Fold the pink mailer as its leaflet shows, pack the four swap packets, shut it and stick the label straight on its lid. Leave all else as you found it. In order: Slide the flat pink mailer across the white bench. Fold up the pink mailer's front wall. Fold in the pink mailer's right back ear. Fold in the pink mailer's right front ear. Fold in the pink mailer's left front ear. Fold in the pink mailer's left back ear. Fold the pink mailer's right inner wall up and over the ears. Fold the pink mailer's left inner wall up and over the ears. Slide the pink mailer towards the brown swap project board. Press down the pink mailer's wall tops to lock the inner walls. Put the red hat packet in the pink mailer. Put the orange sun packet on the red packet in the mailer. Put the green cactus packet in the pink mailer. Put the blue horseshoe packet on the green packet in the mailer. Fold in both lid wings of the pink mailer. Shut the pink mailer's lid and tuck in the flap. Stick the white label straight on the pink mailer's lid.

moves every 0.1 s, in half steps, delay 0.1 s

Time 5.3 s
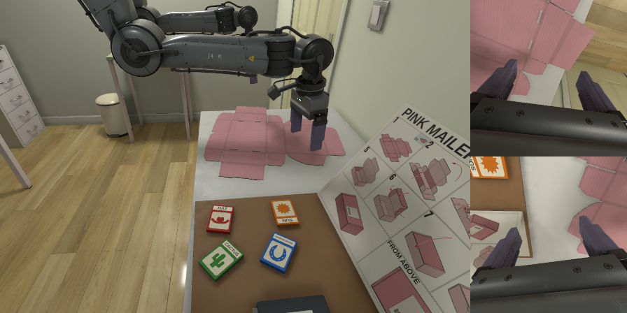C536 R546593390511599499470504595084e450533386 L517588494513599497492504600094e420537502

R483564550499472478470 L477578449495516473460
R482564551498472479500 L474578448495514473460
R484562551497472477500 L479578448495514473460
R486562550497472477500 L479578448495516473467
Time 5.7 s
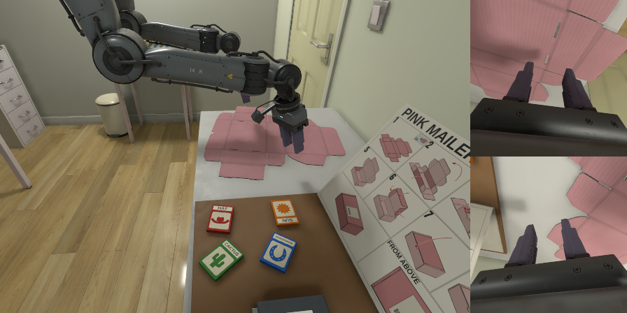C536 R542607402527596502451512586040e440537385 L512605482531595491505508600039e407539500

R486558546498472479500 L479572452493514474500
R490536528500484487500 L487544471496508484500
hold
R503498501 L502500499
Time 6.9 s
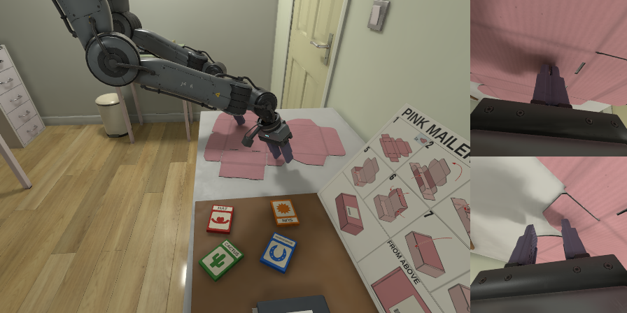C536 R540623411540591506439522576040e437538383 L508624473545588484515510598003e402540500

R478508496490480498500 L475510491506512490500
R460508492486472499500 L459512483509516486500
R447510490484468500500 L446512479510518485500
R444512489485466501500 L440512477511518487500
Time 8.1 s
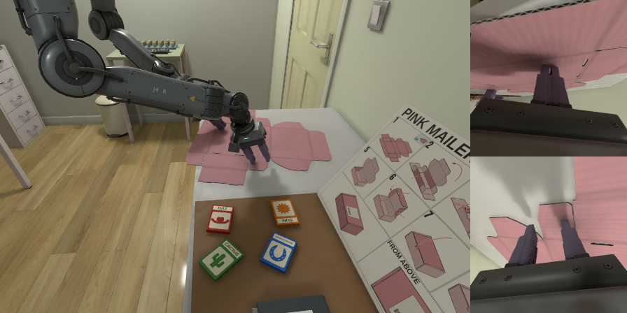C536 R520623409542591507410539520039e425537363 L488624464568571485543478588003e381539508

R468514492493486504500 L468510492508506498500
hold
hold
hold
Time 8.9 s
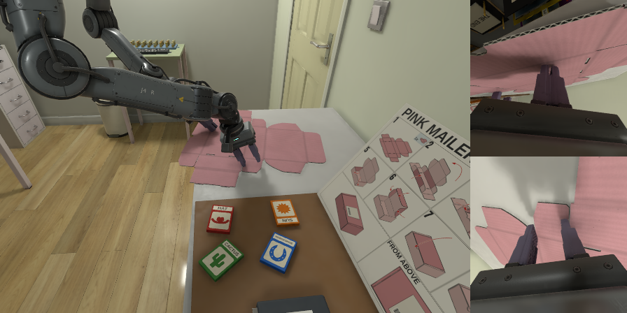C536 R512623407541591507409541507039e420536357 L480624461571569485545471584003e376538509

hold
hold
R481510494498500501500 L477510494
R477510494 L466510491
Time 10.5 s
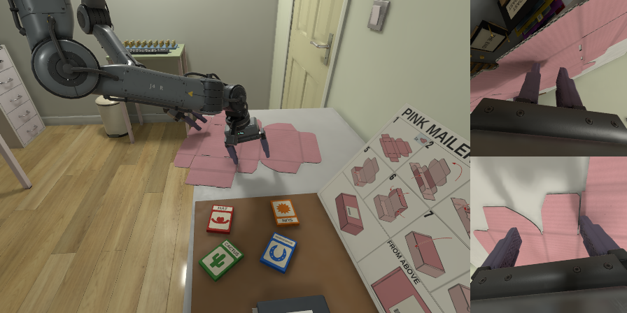C536 R514621409529596504405529509094e425537364 L469620462575565488556447564028e370536514

R532502513499504514500 L484498508526520489500
R529502512497504515500 L484500508526518489500
R529504512497504515500 L483498507526518489500
R530504513499504514500 L481498508526520489500
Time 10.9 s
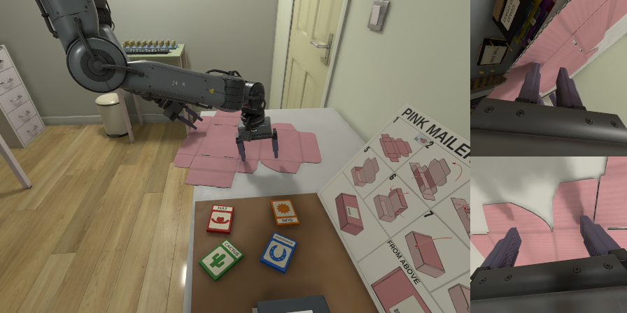C536 R521622411518598502402518512094e435538373 L466620464579561489559432544028e370535518

R530504513499504514500 L482500509526520489500
R530502513499504514500 L483500507526520489500
R531502511499504514500 L483498507526520489500
R529504512499504514500 L482500509526520489500
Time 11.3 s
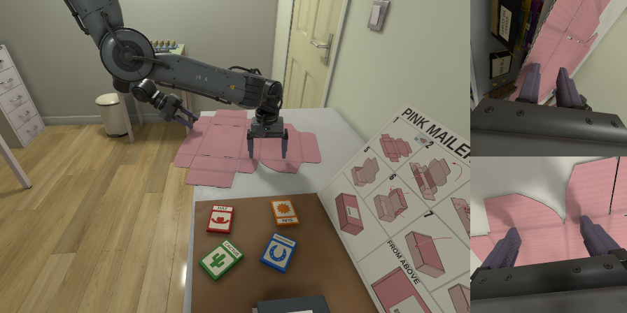C536 R527622414507600501401507515094e447535382 L462619465582556489557420520028e370535521

R518512508498502510500 L482502509526520489500
R505518502 L481508508523518488500
R496524497 L482532505514512492500
R497522499 L488550502507504496500
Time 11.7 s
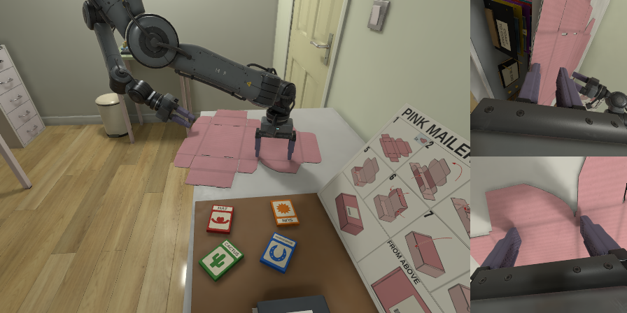C536 R531625416500600500401500516094e457530387 L458620467585551486551414496028e370534524

R503512501 L496534500
L497512499
L499502503501500502500
L501500502
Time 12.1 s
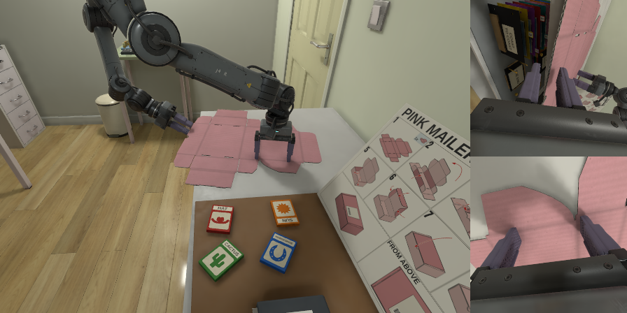C536 R531626416500600500401500516094e458529388 L456627468586549486549413492028e372536520

L505500502
R500510500 L521500498
L537496494500498500500
L533486494
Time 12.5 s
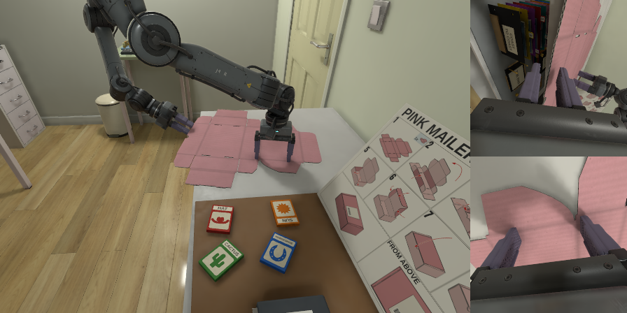C536 R531626416500600500401500516094e458530388 L458627467585550486549413492028e373536520

L517474498
L509470500
L509472500
L506482499
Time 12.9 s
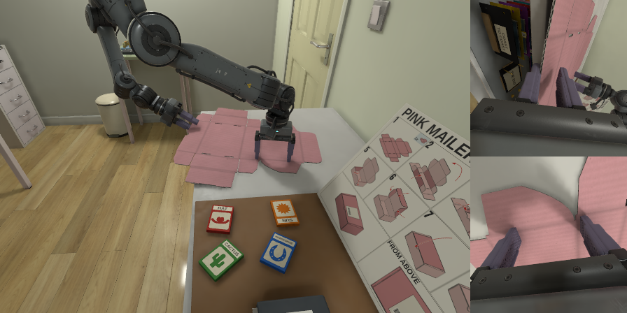C536 R531626416500600500401500516094e458530388 L463622466585550487550414492028e374536521

L503494501
hold
L503498501500500500472
hold
hold
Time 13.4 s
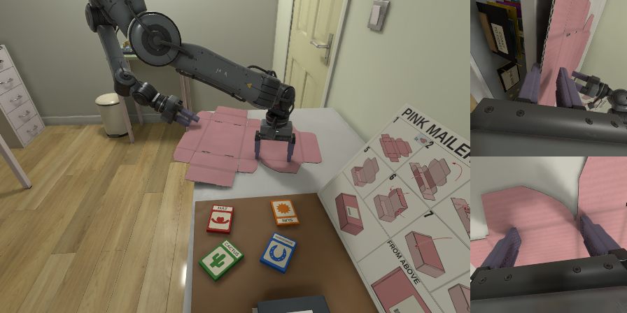C536 R531626416500600500401500516094e458529388 L463620466585550487550414492028e373536522

L500500500
hold
hold
hold
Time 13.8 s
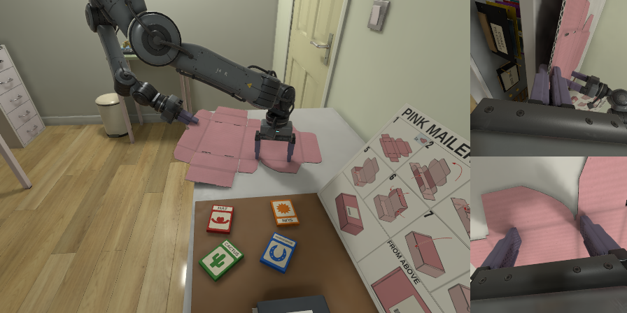C536 R531626416500600500401500516093e458530388 L464620466586550487549413492004e373536522

hold
hold
hold
L506466499501500511500
L517428498502500521500
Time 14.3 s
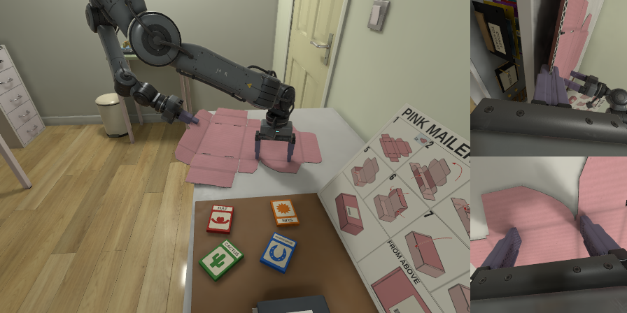C536 R532626416500600500401500516094e458530388 L464620466586549487548413493002e374536522

L530414497504500525500
L540418494504500525500
L553422492503500526500
R496510500 L561426490503500528500
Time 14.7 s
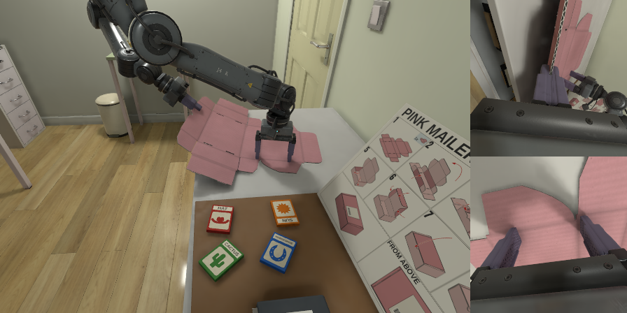C536 R532626416499600500401499516094e458529388 L469603466575565488564424490002e373533530

L570434487503498528500
L572442486504498529500
L574452485505498531500
L577460486505498531500
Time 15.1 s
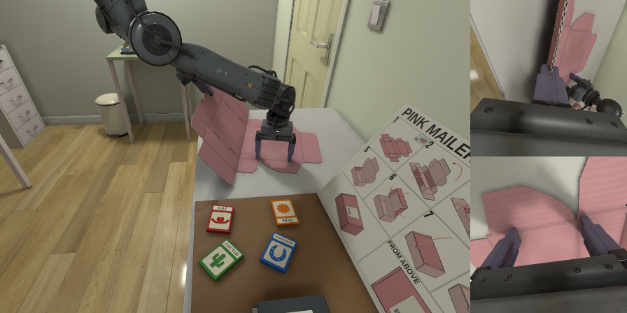C536 R532626416500600500401500517094e458529388 L481589464558581491580441487002e383537526

L577468486505498531500
L578476488505498531500
L576486489505498531500
L573492488505498531500
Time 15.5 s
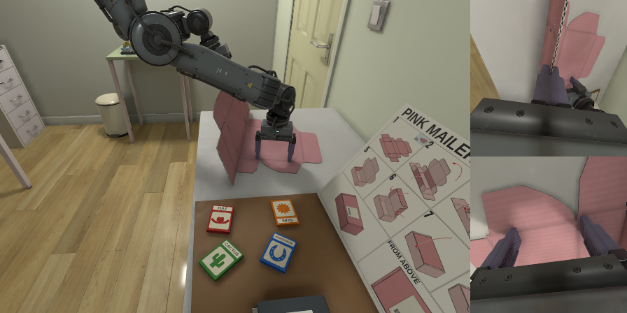C536 R532626416500600500401500517094e458529388 L497581461536593494592463485002e404540512

L571500489505498531500
R493506495500498500460 L559504491504498529500
R490484469500498500460 L500506500503498519500
R486462435500500500460 L442506511
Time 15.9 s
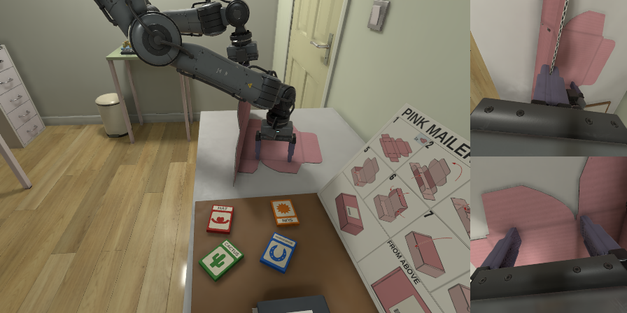C536 R532626416500600500401500516094e458530388 L512579459513599498598487484002e425535497

R482458415 L412516513501500502500
R485468413500498500500 L414522514
R495476435500492500460 L421532517500496504500
R500486470500486500460 L423540521501492506500
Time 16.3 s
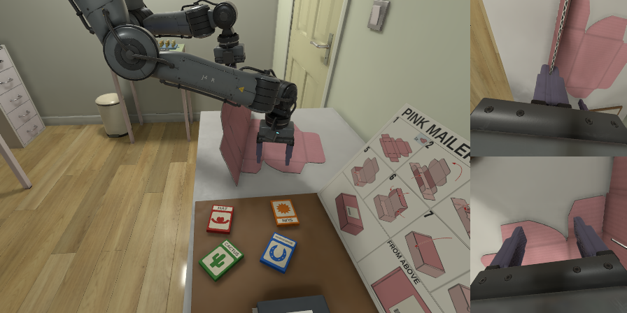C536 R529619400500600500401500516068e448534378 L497581461511599498598489485002e414539505

R513496525499476498460 L426550526502486508500
R523506565499468498468 L431556528500484509500
R526510582499466498500 L440562528502480508500
R523508576499470498500 L445568525500480509500
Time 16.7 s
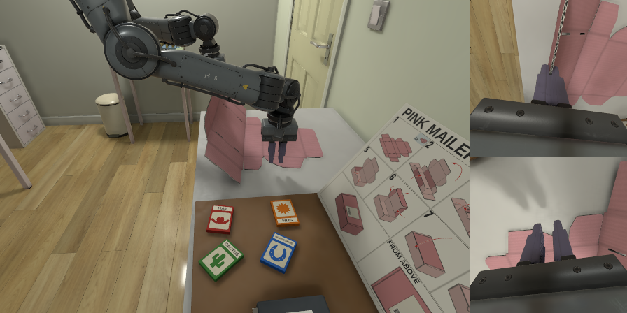C536 R531617402501600500400501498011e452532378 L481591466508600499599492493002e401540511

R516504546500480500500 L451574519500480509500
R506502515 L461578516500478509500
L474578511499480507500
L482572509499482507500e490498451
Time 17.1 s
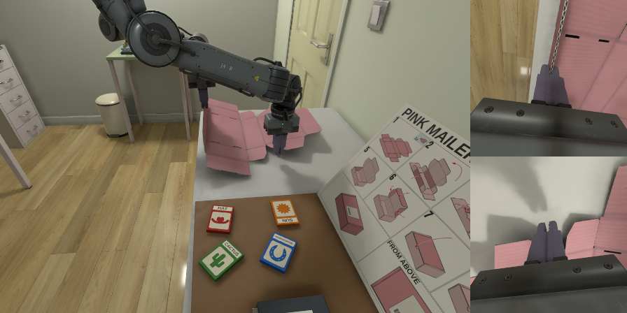C536 R535619413501600500401501483005e459529383 L471607470503600500600497508002e390540508

L491544509e495498462
Le502498487
L496508502501498502500
hold
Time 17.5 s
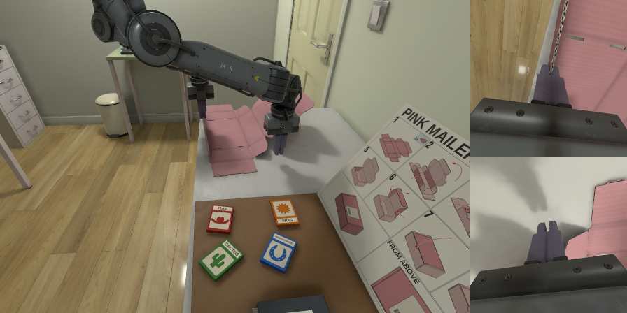C536 R535619413502600500401501483005e459529383 L469616472501600500599499516002e388540501

hold
hold
hold
hold
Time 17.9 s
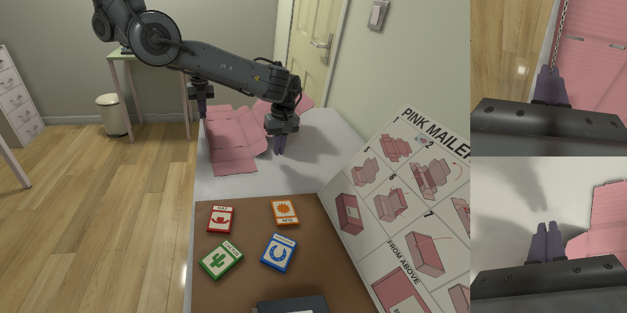C536 R535619413502600500401502483005e459529383 L469616472501600500599499517002e388540502

R496502502
hold
hold
hold
